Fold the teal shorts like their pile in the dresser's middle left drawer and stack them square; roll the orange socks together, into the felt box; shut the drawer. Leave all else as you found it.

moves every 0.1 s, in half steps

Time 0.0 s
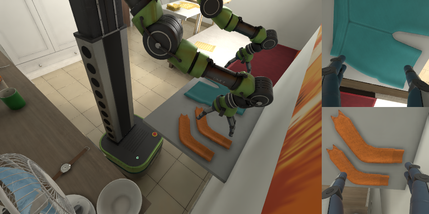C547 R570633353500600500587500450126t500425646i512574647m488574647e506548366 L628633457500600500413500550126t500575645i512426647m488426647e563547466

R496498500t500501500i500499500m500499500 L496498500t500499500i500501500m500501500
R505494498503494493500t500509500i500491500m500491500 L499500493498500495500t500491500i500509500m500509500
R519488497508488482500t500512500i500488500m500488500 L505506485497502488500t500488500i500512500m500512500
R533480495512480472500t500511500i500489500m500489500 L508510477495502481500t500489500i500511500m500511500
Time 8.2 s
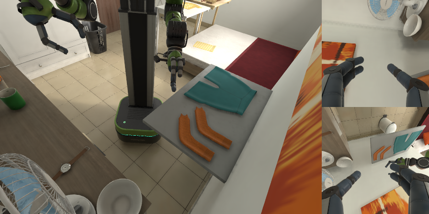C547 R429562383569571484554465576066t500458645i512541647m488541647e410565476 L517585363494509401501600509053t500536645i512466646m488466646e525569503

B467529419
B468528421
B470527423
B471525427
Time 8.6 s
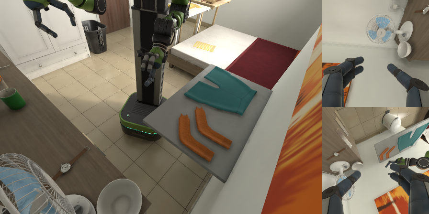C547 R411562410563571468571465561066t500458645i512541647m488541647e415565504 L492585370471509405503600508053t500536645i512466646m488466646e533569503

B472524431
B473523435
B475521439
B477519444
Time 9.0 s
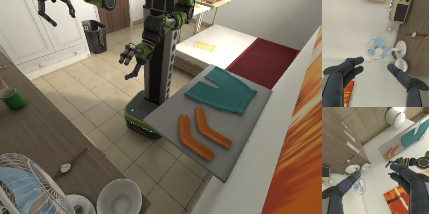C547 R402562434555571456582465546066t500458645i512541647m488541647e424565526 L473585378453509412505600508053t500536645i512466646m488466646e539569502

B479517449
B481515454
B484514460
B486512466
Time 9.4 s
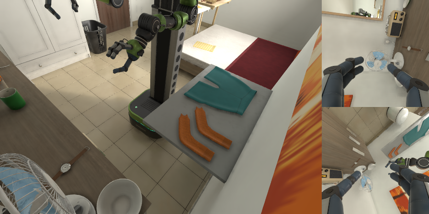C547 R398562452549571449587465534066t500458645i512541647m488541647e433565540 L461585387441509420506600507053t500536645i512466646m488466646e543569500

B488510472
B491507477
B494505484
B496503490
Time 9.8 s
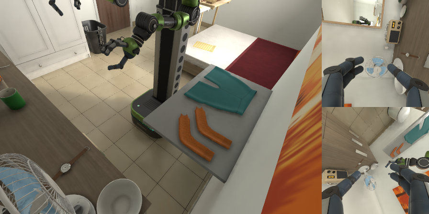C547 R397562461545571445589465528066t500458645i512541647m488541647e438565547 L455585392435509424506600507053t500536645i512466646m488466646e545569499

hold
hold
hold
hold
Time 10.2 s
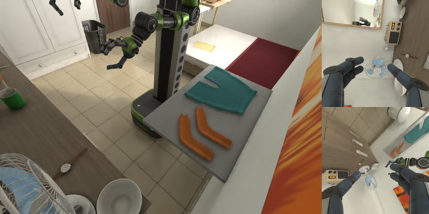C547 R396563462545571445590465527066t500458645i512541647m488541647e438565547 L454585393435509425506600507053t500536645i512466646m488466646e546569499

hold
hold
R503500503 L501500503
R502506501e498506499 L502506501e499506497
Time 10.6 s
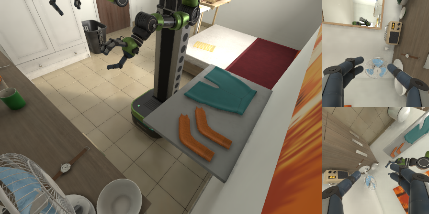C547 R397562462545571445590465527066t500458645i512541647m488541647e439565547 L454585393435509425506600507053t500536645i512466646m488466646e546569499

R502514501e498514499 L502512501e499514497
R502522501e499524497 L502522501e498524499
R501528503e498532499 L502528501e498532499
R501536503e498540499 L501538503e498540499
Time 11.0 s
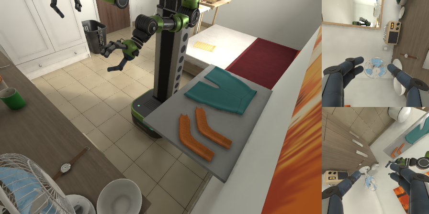C547 R397566462545571445590465527066t500458645i512541647m488541647e439569547 L454588393435509425506600507053t500536645i512466646m488466646e546572499

R501546503e498546499 L501546503e498548499
R502554501e500552500 L501554503e498552499
R502562501e504556502 L502562501e498554499
R502564501e503556503 L502564501e498556499
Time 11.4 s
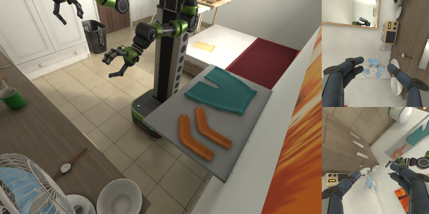C547 R397574462545571445590465527066t500458645i512541647m488541647e439576548 L454597393435509425506600507053t500536645i512466646m488466646e546580499

R501562503e501556503 L502562501e498556499
R501556503e500556500 L501556503e498556499
R501554503e498556499 L501554503e498556499
R502556501e500556500 L501556503e498556499
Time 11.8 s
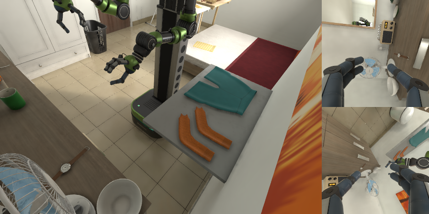C547 R397584462545571445589465527066t500458645i512541647m488541647e439586548 L454607393435509425506600507053t500536645i512466646m488466646e546589499

R502554501e498556499 L502554501e498556499
R502554501e498556499 L502554501e498556499
R501554503e500556500 L502554501e498556499
R501554503e498556499 L502554501e498556499
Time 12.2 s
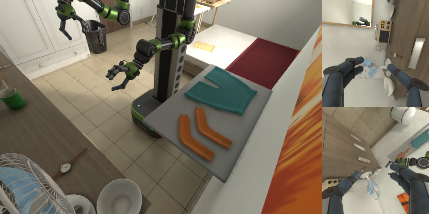C547 R397593462545571445590465527066t500458645i512541647m488541647e439595548 L454616393435509425506600507053t500536645i512466646m488466646e546598499

R501556503e500556500 L501556503e498556499
R502554501e498556499 L501554503e498556499
R502554501e498556499 L501554503e498556499
R502556501e500556500 L502556501e498556499
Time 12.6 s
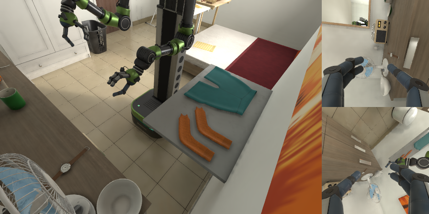C547 R397602462545571445590465527066t500458645i512541647m488541647e439604548 L454625393435509425506600507053t500536645i512466646m488466646e546607499

R502554501e500556500 L502554501e498556499
R501554503e500556500 L502554501e498556499
R501552503e498556499 L502552501e498556499
R501552503e498556499 L501552503e498556499
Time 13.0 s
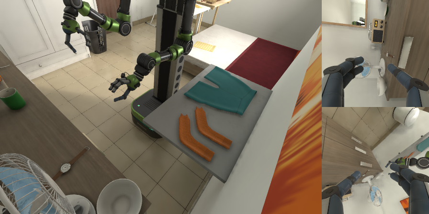C547 R397611462545571445590465527066t500458645i512541647m488541647e439613548 L454634393435509425506600507053t500536645i512466646m488466646e546616499

R502556501e500556500 L501556503e498556499
R502556501e500556500 L501556503e498556499
R502554501e498556499 L502554501e498556499
R502552501e498556499 L502552501e499556497
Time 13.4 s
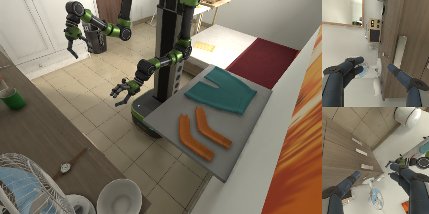C547 R397620462545571445590465527066t500458645i512541647m488541647e439622548 L454643393435509425506600507053t500536645i512466646m488466646e546625499

R501554503e498556499 L502554501e499556497
R501554503e498556499 L500554500e499556497
R501556503e500556500 L500554500e499556497
R502556501e500556500 L501556503e498556499
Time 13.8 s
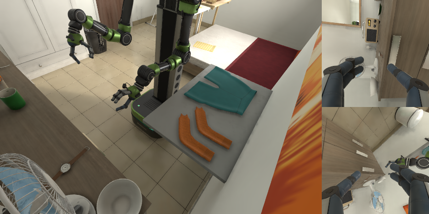C547 R397629462545571445590465527066t500458645i512541647m488541647e439631548 L454652393435509425506600507053t500536645i512466646m488466646e546634499

R502554501e498556499 L501554503e498556499
R502552501e499556497 L501554503e500556500
R502554501e498556499 L502554501e498556499
R502554501e498556499 L502554501e498556499
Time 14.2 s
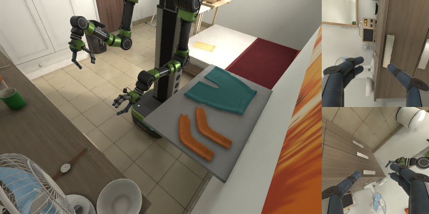C547 R397638462545571445590465527066t500458645i512541647m488541647e439640548 L454661393435509425506600507053t500536645i512466646m488466646e546643499

R501556503e500556500 L502556501e498556499
R501556503e500556500 L502554501e498556499
R501554503e498556499 L502554501e498556499
R502554501e498556499 L502552501e498556499
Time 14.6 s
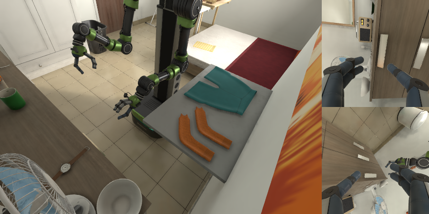C547 R397647462545571445589465527066t500458645i512541647m488541647e439649548 L454670393435509425506600507053t500536645i512466646m488466646e546652499

R502554501e498556499 L499554502e498556499
R502554501e498556499 L499554502e498556499
R502552501e497556497 L499552502e498556499
R501546503e495554496 L502546501e498556499
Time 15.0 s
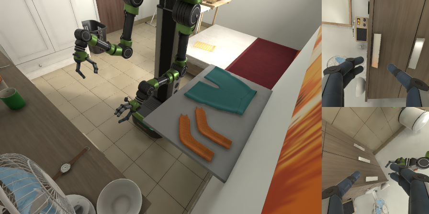C547 R397656462545571445589465527066t500458645i512541647m488541647e439658548 L454679393435509425506600507053t500536645i512466646m488466646e546661499

R501538503e493550495 L502538501e498552499
R499530502e495538496 L502530501e498540499
R500520500e497526497 L502520501e498528499
R500512500 L502512501
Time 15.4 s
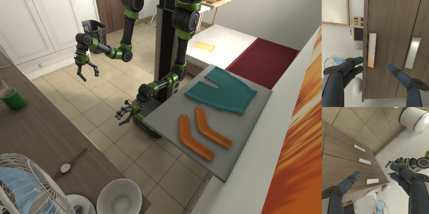C547 R397661462545571445590465527066t500458645i512541647m488541647e438665547 L454684393435509425506600507053t500536645i512466646m488466646e546669499

R502506501
hold
hold
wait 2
R502504501 L499504502
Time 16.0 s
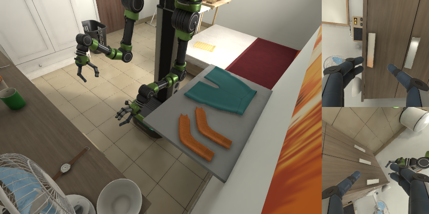C547 R397662462545571445590465527066t500458645i512541647m488541647e438665547 L454685393435509425506600507053t500536645i512466646m488466646e546669499

R502512501e500512500 L499512502e498512499
R502524501e498526499 L499524502e498526499
R501538503e498542499 L502536501e498542499
R499550502e500550500 L502550501e498552499
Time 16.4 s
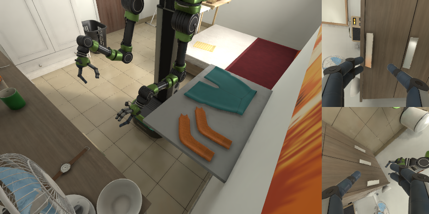C547 R397666462545571445590465527066t500458645i512541647m488541647e439669547 L454688393435509425506600507053t500536645i512466646m488466646e546672499

R499562502e503556503 L502562501e500554500
R502564501e503556503 L502564501e500556500
R502564501e503558503 L502564501e500556500
R502560501e502558501 L502560501e498556499
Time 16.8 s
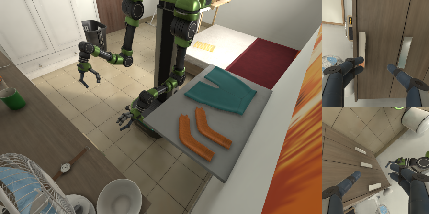C547 R397676462545571445589465527066t500458645i512541647m488541647e439678548 L454698393435509425506600506053t500536645i512466646m488466646e546681499

R502558501e500556500 L502558501e498556499
R502554501e500556500 L500554500e498556499
R501554503e500556500 L499554502e498556499
R501554503e500556500 L499554502e498556499
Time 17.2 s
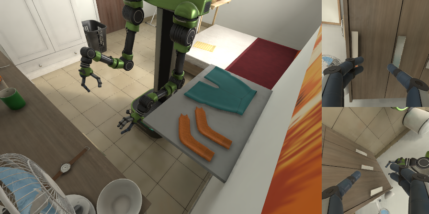C547 R397684462545571445589465527066t500458645i512541647m488541647e439687548 L454707393435509425506600507053t500536645i512466646m488466646e546690499

R499552502e498556499 L501554503e500556500
R500552500e498556499 L502554501e500556500
R500554500e498556499 L502554501e498556499
R502554501e500556500 L500554500e498556499
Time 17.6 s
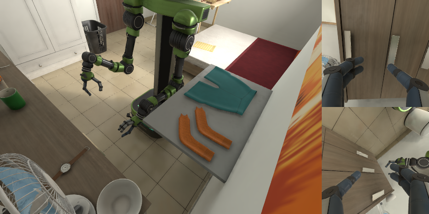C547 R397694462545571445590465527066t500458645i512541647m488541647e439696548 L454717393435509425506600507053t500536645i512466646m488466646e546699499

R502556501e500556500 L500554500e498556499
R502556501e500556500 L500554500e498556499
R502554501e498556499 L502554501e500556500
R502554501e498556499 L502554501e500556500
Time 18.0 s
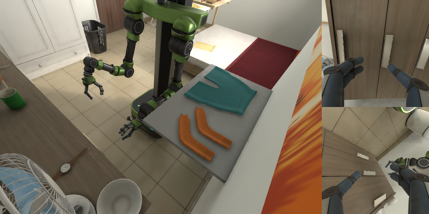C547 R397703462545571445589465527066t500458645i512541647m488541647e439705548 L454726393435509425506600507053t500536645i512466646m488466646e546708499

R502550501e498556499 L502552501e500556500
R499546502e495554496 L501546503e498556499
R499536502e493548495 L499536502e498550499
R499522502e495532496 L499522502e498534499
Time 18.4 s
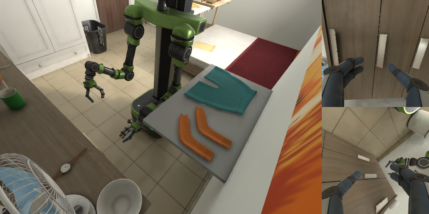C547 R397711462545571445590465527066t500458645i512541647m488541647e439713548 L454734393435509425506600507053t500536645i512466646m488466646e546717499

R502510501
hold
hold
hold
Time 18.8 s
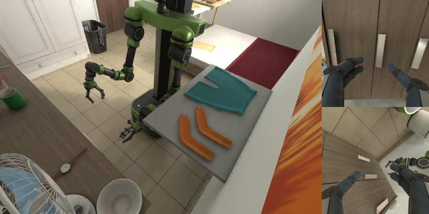C547 R397712462545571445590465527066t500458645i512541647m488541647e438715547 L454735393435509425506600507053t500536645i512466646m488466646e546719499

L484518476493500506500t500495500i500505500m500505500
L467534451488500512500
L453548432482498516500t500495500i500505500m500505500
L449552426482498516500t500495500i500505500m500505500
